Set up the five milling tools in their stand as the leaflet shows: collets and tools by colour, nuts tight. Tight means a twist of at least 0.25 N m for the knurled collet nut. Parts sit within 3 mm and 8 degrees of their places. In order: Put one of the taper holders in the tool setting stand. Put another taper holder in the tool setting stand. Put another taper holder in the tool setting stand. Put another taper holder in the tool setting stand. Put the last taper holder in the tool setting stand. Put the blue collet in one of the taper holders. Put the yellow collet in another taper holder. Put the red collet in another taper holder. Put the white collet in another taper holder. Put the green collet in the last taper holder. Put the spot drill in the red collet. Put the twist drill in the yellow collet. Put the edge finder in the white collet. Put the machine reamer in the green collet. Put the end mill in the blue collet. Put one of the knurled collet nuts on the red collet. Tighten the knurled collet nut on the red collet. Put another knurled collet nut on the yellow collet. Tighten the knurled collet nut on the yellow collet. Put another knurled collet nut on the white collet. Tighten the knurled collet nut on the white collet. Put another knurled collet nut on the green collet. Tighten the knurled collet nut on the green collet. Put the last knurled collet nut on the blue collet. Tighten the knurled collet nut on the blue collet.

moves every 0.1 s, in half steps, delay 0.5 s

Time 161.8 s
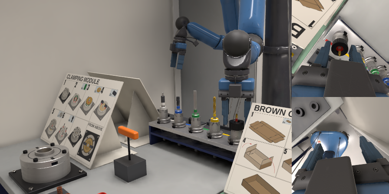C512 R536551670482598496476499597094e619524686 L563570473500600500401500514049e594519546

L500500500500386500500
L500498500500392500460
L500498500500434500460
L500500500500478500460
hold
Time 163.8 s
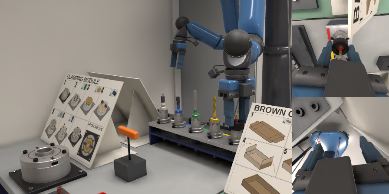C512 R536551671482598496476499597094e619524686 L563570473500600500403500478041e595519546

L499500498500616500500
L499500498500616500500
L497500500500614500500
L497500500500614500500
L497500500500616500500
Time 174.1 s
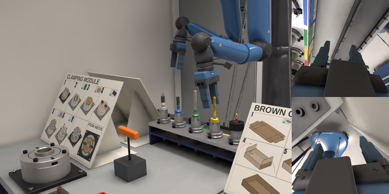C512 R536551670482598496476499597094e619524686 L556573541514599493564496577051e619525581

L485534606506490511500
L488528594506490511500
L491520572507492510500
L493514548505494506500
L495506524
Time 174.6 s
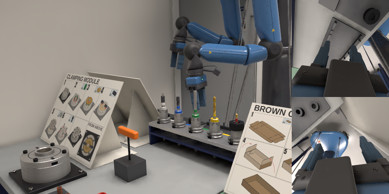C512 R536551670482598496476499597094e619524686 L550583573508600496553499585051e625524575

hold
L500500500503500500500
hold
L500504500
L500514500
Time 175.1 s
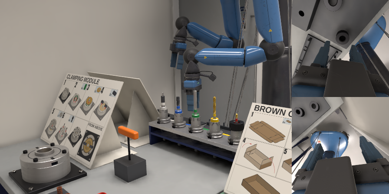C512 R536551670482598496476499597094e619524686 L547589593500600499547501588051e624524571

L500528500
L502542499
L502548499
L501540502
L501528502500500500460
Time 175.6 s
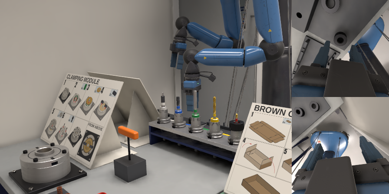C512 R536551670482598496476499597094e619524686 L547589593500600500547500588051e624524571

L500514500500500500460
L500504500500500500460
hold
L500500500500500500460
hold
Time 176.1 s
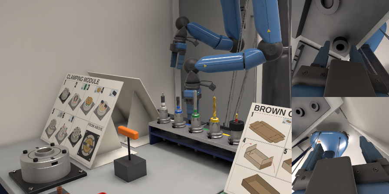C512 R536551670482598496476499597094e619524686 L548600593500600500547500588051e622524571

L500496500
L500482497500498500500
L500466493500492500500
L498458477498468501500
L498456457497440500500
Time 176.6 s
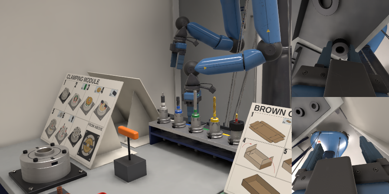C512 R536551670482598496476499597094e619524686 L548602593500600500547500588041e622524572

L497454440496418501500
L499452428494402502500
L502452426494396502500
L503454425495394504500
L503456425494394505500
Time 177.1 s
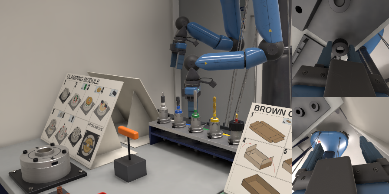C512 R536551670482598496476499597094e619524686 L547593587500600499523500597041e625524572

L502456423495396506500
L499456418494396509500
L496458415494396509500
L494458412493396510500
L493456408494396512500
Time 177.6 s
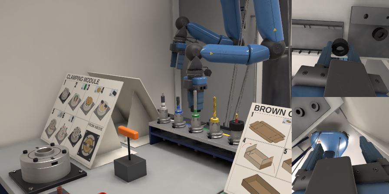C512 R536551670482598496476499597094e619524686 L548580567500600495432503573041e627523578

L497454407495396514500
L500450407494396515500
L503448405494396515500
L506446405496396515500
L507446402499396518500
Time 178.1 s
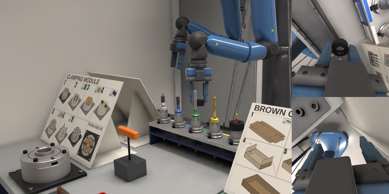C512 R536551670482598496476499597094e619524686 L547568543497599490402495481041e620524581

L503446398498398521500
L502452396501398522500
L504460399507400522500
L507478412512408519500
L507496430512418513500
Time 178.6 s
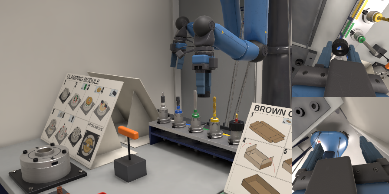C512 R536551671482598496476499597094e619524686 L548554517495599484465483408041e607525575

L505506454510440507500
L502508473508462504500
L502504489504482502500
hold
hold
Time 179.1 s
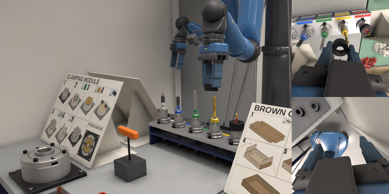C512 R536551670482598496476499597094e619524686 L550546492493599486554492416041e596523559

hold
L501518502506500495500
L501540502514500492500
L500558500514500492500
L500570500511500492500
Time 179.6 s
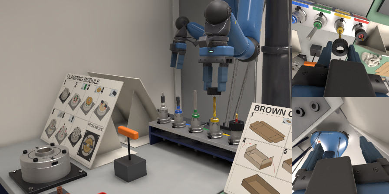C512 R536551670482598496476499597094e619524686 L550548488493599489568497427041e594522556

L501568502506500495500
L501556502
L501542502500500500500
L501526502500508500500
L500510500500550500500
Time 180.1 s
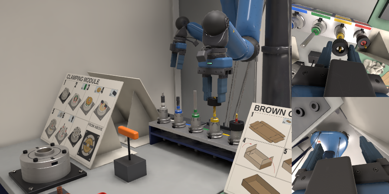C512 R536551670482598496476499597094e619524686 L550560489500600499568499427041e593522554

L500504500500594500500
L500504500500612500500
L500504500500614500500
L500504500500616500500
L500502500500616500500
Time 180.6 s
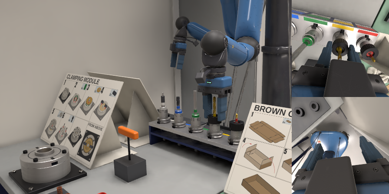C512 R536551671482598496476499597094e619524686 L550570489500600500555500416041e594522555

L498502501500616500500
L498502501500618500500
L498502501500618500500
L498502501500616500500
L498502501500616500500
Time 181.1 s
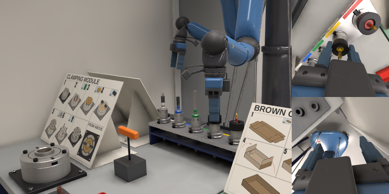C512 R536551671482598496476499597094e619524686 L550570489500600500452500412041e594522555

L498502501500616500500
L498502501500618500500
L498502501500618500500
L498502501500616500500
L498502501500616500500
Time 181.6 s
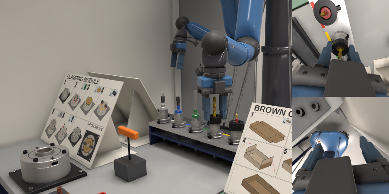C512 R536551670482598496476499597094e619524686 L550570489500600500400500505041e594522555

L498502501500616500500
L498500501500616500500
L498500501500616500500
L500500500500618500500
L500500500500616500500
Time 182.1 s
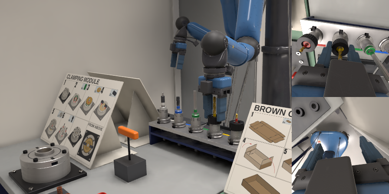C512 R536551671482598496476499597094e619524686 L550570489500600500470500595041e594522555

L500500500500614500500
L500500500500614500500
L500500500500616500500
L500500500500616500500
L500500500500608500510
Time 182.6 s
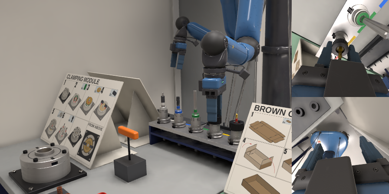C512 R536551670482598496476499597094e619524686 L550570489500600500565500576041e594522555

L500500500500566500508
L500500500500522500500
hold
hold
hold
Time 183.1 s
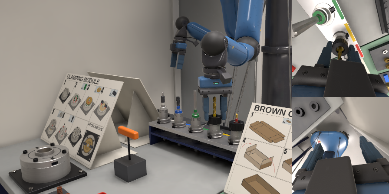C512 R536551670482598496476499597094e619524686 L550570489500600500598500478041e594522555

L500500500500492500500
L500498500500450500500
L500498500500406500500
L500500500500388500500
L500500500500386500500
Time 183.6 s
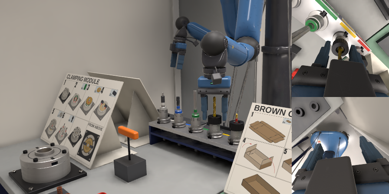C512 R536551670482598496476499597094e619524686 L550570489500600500595500469049e594522555

L500500500500386500500
L500498500500384500500
L500498500500384500500
L500500500500386500500
L500500500500386500500
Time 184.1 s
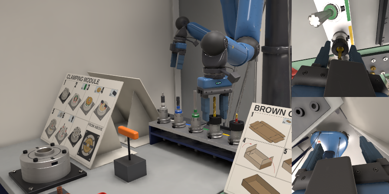C512 R536551670482598496476499597094e619524686 L550570489500600500588500548049e594522555

L500500500500386500500
L500498500500384500500
L501498502500384500500
L500500500500386500500
L500500500500386500500
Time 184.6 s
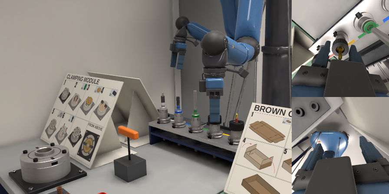C512 R536551670482598496476499597094e619524686 L550570489500600500486500599049e594522555

L500498500500386500500
L500498500500386500500
L500500500501384502500
L500500500501384502500
L500500500500386500500
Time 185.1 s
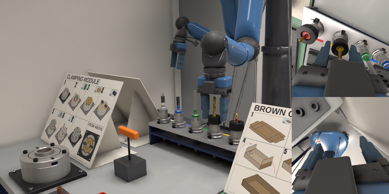C512 R536551670482598496476499597094e619524686 L550570489500600500409500541049e594522555

L500498500500386500500
L500498500500386500500
L500500500500394500460
L500500500500434500460
L500500500500478500460
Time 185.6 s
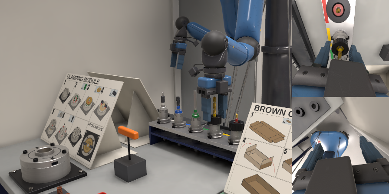C512 R536551670482598496476499597094e619524686 L550570489500600500422500437049e594522555

hold
L500498500500500500460
L500498500500500500490
L500498500500500500490
L500498500500500500490
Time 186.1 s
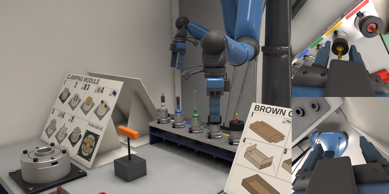C512 R536551670482598496476499597094e619524686 L550570489500600500485500401041e594522555

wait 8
L501498502500550500500
L501498502500598500500
L501498502500614500500
L500498500500616500500
L500498500500616500500
L500498500500614500500
L500498500500614500500
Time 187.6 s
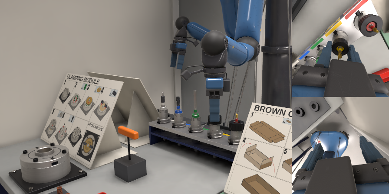C512 R536551670482598496476499597094e619524686 L550570489500600500460500408041e594522555

L500498500500616500500
L500498500500616500500
L498498501500616500500
L498498501500614500500
L498498501500614500500
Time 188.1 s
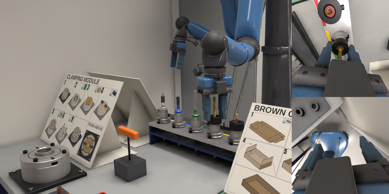C512 R536551670482598496476499597094e619524686 L550570489500600500400500494041e594522555

L498498501500616500500
L498498501501616502500
L498498501501614502500
L500498503500614500500
L500498503500616500500
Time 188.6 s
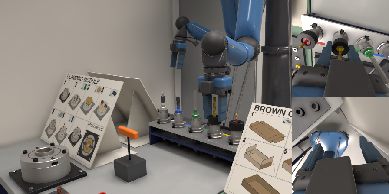C512 R536551670482598496476499597094e619524686 L550570489500600500451500587041e594522555

L500498503500616500500
L500498503500614500500
L500498503500614500500
L500498503502616499500
L500498503502608499510
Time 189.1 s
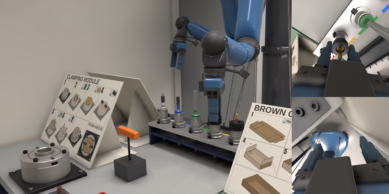C512 R536551670482598496476499597094e619524686 L550570488500600500556500583041e594522555

L500498503501566502507
L500498503501522502500
hold
L501500502500492500500
L500500500500450500500
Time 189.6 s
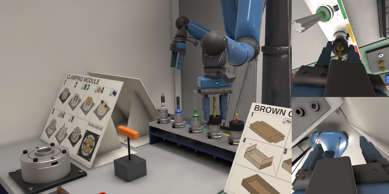C512 R536551670482598496476499597094e619524686 L550570488500600500599499488041e594522555

L500500500500406500500
L500498500500388500500
L500498500500386500500
L500500500500386500500
L500500500500386500500
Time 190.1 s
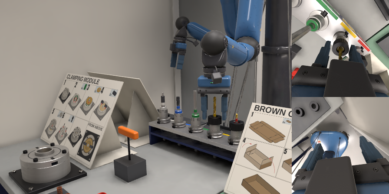C512 R536551671482598496476499597094e619524686 L550570489500600500597500476048e594522555

L500498500500386500500
L500498500500384500500
L500500500500384500500
L502500499501386502500
L502500499501386502500
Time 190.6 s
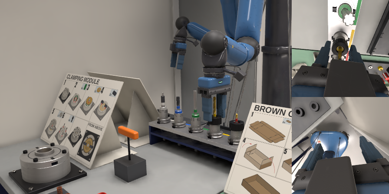C512 R536551670482598496476499597094e619524686 L550570489500600500568500574048e594522555

L500498500500384500500
L498498501500384500500
L500500500500386500500
L501500502500386500500
L500498500500386500500
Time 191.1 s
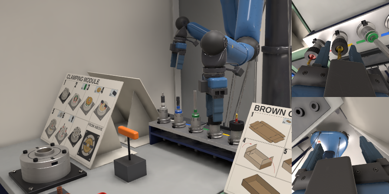C512 R536551670482598496476499597094e619524686 L550570489500600500464500593048e594522555

L500498500500386500500
L500500500500384500500
L500500500500386500500
L500500500500386500500
L500498500500384500500
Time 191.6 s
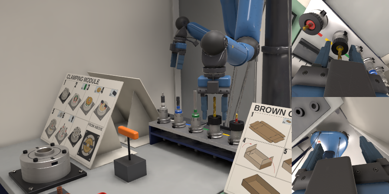C512 R536551670482598496476499597094e619524686 L550570489500600500400500499048e594522555

L500498500498394501460
L500500500498434501460
L501500502500478500460
hold
L500500500500500500460
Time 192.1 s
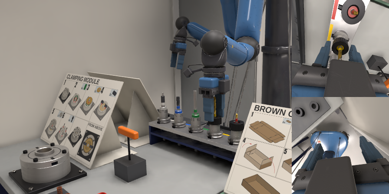C512 R536551670482598496476499597094e619524686 L550570489500600500447500415048e594522555

hold
L500500500500508500500
L500500500500550500500
L501500502500594500500
L501500502500610500500
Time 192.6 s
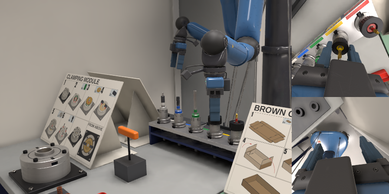C512 R536551670482598496476499597094e619524686 L550570489500600500485500401041e594522555

L500500500500614500500
L500500500500616500500
L500500500500616500500
L500500500500614500500
L500500500500614500500
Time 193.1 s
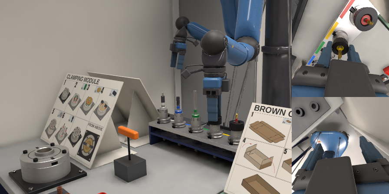C512 R536551670482598496476499597094e619524686 L550570489500600500441500419041e594522555

L500500500500616500500
L498500501500616500500
L498500501500614500500
L498500501500616500500
L498500501500616500500
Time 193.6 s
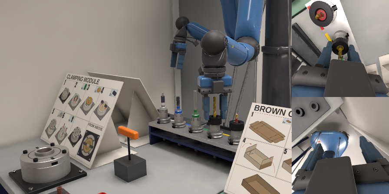C512 R536551670482598496476499597094e619524686 L550570489500600500401500516041e594522555

L498500501500616500500
L498500501500616500500
L498500501500614500500
L498500501500614500500
L498500501500616500500
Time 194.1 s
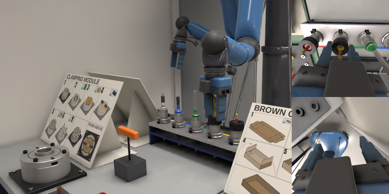C512 R536551670482598496476499597094e619524686 L551570489500600500471500596041e594522555

L497500502500616500500
L498500504500616500500
L500500503500616500500
L500500503502606499500
L500500503502566499500
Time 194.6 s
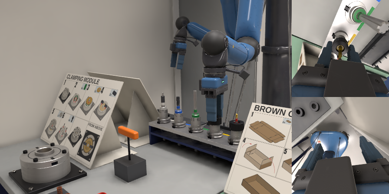C512 R536551670482598496476499597094e619524686 L551570488500600500573500569041e594522555

hold
hold
hold
L500500503500500500510
L500500503500500500508
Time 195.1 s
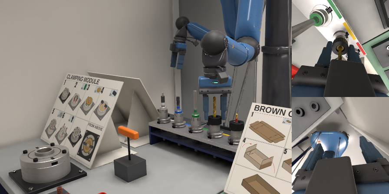C512 R536551670482598496476499597094e619524686 L550570488500600500595500470041e594522555

hold
hold
L500500500500472500500
L500500500500426500500
L502498499500396500500
L502498499500386500500
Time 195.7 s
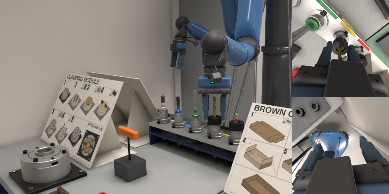C512 R536551670482598496476499597094e619524686 L550570489500600500595500468051e594522555

L500498500500384500500
L500500500500386500500
L500500500500386500500
L500500500500384500500
L500498500500384500500
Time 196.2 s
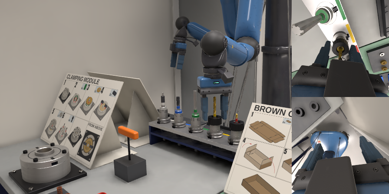C512 R536551670482598496476499597094e619524686 L550570489500600500596500527049e594522555

L500498500500386500500
L500500500500386500500
L500500500500386500500
L500498500500384500500
L500498500500384500500
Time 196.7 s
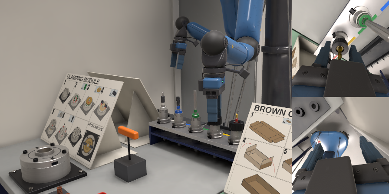C512 R536551670482598496476499597094e619524686 L550570489500600500518500598049e594522555

L500500500500386500500
L500500500500386500500
L500498500498384501500
L500498500498386501500
L501500502500386500500
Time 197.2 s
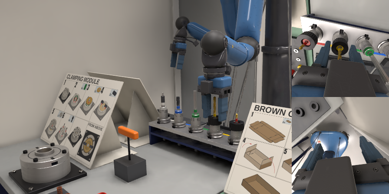C512 R536551670482598496476499597094e619524686 L550570489500600500420500560049e594522555

L501500502500386500500
L500500500500384500500
L500500500500384500500
L500500500500412500460
L500498500500458500460
